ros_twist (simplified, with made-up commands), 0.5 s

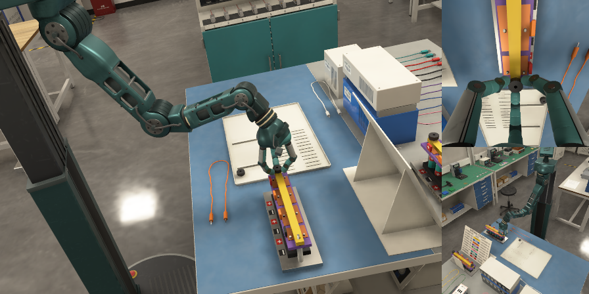R 516 -244 123, 0 0 -100, -72 69 0, 24, tips 0 -20 153, 18 10 154, -18 10 153. Base. Camera 202 -1139 880, 15 81 -57, 94 -29 -18

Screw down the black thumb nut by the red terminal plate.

twist: {linear: {x: 0.000, y: 0.001, z: -0.002}, angular: {x: 0.01, y: 0.00, z: -1.46}}
gripper: {position: 0.007}
thumb: {thumb_x: 0.000, thumb_y: 0.022, thumb_z: -0.012}
index: {index_x: -0.029, index_y: -0.017, index_z: -0.020}
middle: {middle_x: 0.031, middle_y: -0.017, middle_z: -0.019}
cmd_vel: {linear: {x: 0.000, y: 0.000}, angular: {z: 0.000}}
